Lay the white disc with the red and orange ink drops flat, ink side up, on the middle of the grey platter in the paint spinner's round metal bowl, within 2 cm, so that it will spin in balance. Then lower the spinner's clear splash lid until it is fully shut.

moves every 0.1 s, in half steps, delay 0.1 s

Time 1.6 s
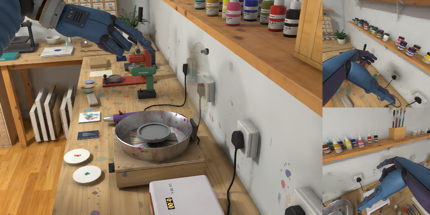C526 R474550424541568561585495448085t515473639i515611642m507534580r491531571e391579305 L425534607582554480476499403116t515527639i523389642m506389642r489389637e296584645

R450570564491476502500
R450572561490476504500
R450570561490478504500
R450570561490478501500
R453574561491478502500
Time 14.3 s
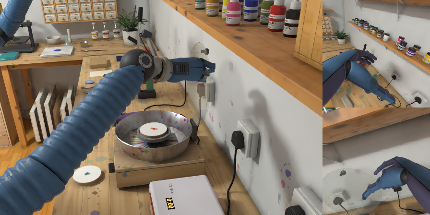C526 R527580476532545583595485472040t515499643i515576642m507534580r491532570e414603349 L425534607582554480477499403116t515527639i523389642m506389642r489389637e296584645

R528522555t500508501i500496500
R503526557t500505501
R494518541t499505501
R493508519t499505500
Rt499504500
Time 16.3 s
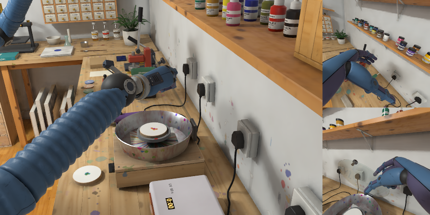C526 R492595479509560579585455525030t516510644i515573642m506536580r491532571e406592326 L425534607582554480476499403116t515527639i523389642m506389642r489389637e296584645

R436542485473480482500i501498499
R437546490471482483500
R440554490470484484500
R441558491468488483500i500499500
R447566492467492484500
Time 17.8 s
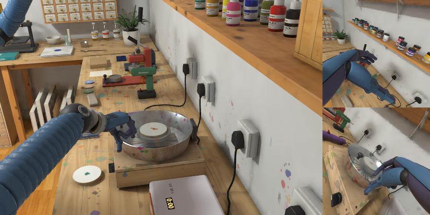C526 R465640474527592527566462565029t516510644i515572642m506536580r491532571e404595324 L425534607582554480476499403116t515527639i523389642m506389642r489389637e296584645

hold
R499502499i500499501
hold
R499498499t499498500i500502501
R497482497499500501500t499494499i500507500
R495460497t499491499i500512501
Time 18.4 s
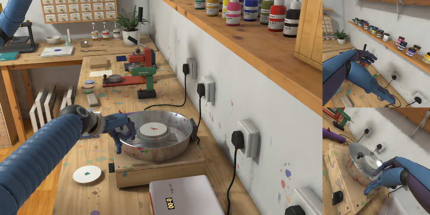C526 R465640474527593527566462565034t515507644i515575642m506535580r491532571e404595324 L425534607582554480476499403116t515527639i523389642m506389642r489389637e296585645

R488434489t500490498i500512500
R478420479t500489498i500510500
R472416463t500489498i500509499
R466420450t499490502i500509500
R466430444t500489500i500510500e471454456
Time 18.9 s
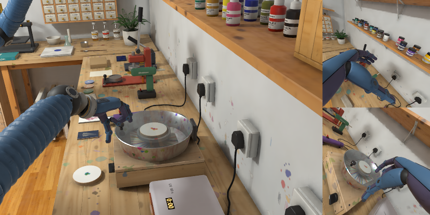C526 R459621467527593526566462565058t515491643i515593642m506535580r491532571e401584317 L425534607582554480476499403116t515527639i523389642m506389642r489389637e296584645

R469438450t500488498i500510500
R474452462t500488496i500510500
R480464472t500490497i500511500
R491478484t500493497
hold
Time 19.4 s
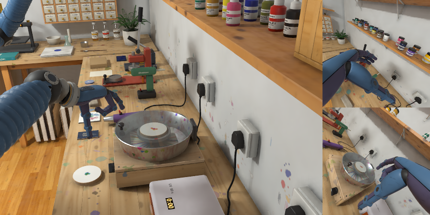C526 R454610458527593526566462565083t515474639i515610642m506535580r491532571e395577309 L425534607582554480476499403116t515527639i523389642m506389642r489389637e296584645

hold
L497496497
hold
hold
hold
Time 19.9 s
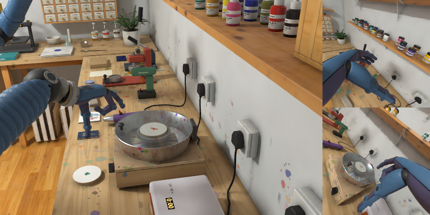C526 R454610458527593526566462565085t515473638i515611642m506535580r491532571e395577309 L425534607582554480476499403116t515527639i523389642m506389642r489389637e296584645

L497496497
hold
hold
hold
hold
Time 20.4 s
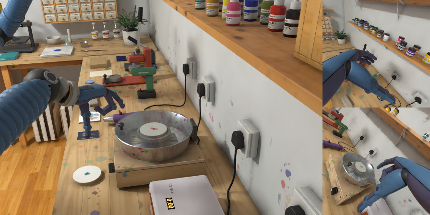C526 R454610458527593526566463565085t515473638i515611642m506535580r491532571e395577309 L425534607582554480476499403116t515527639i523389642m506389642r489389637e296584645

done
